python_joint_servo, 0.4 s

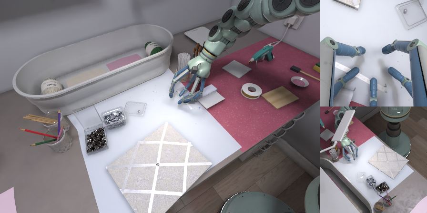R joints 54 34 0 5 38 21 0, 542 -359 27, 44 32 -84, 35 -92 -17, 59, tips 0 -36 191, 35 -11 192, 21 29 192, -21 29 191, -34 -11 191. Torso joints 256. Camera 473 138 567, 19 -61 -77, -97 -25 -4
arm.servo_j([0.937, 0.601, -0.006, 0.085, 0.660, 0.363, -0.009])
arm.gripper.move(0.059)
arm.move_thumb(0.000, -0.036, 0.191)
arm.move_index(0.035, -0.011, 0.192)
arm.move_middle(0.021, 0.029, 0.192)
arm.move_ring(-0.021, 0.029, 0.191)
arm.move_little(-0.034, -0.011, 0.191)
torso.move(0.256)

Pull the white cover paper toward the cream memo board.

arm.servo_j([0.948, 0.589, -0.011, 0.094, 0.684, 0.370, -0.035])
arm.gripper.move(0.081)
arm.move_thumb(0.000, -0.048, 0.191)
arm.move_index(0.046, -0.015, 0.192)
arm.move_middle(0.028, 0.039, 0.192)
arm.move_ring(-0.029, 0.040, 0.191)
arm.move_little(-0.047, -0.015, 0.192)
